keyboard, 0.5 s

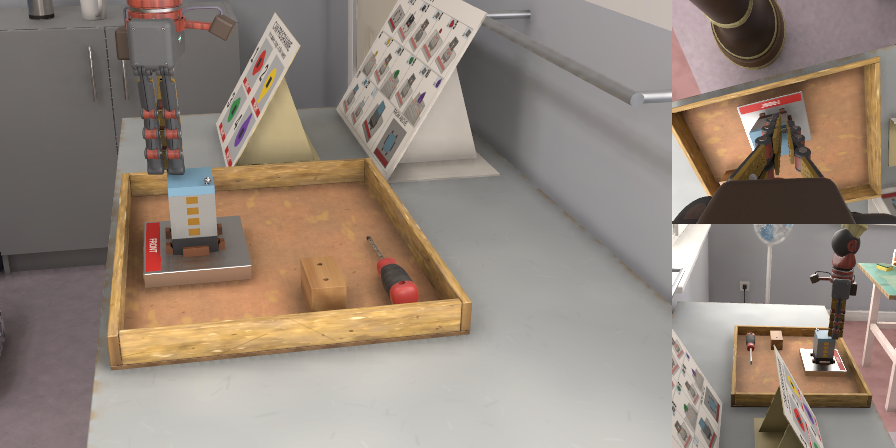R -213 359 1044, 0 100 1, 0 -1 100, 7. Base. Camera 494, 0 40 92, 100 0 0

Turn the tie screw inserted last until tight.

> d4 w5 e60 x7
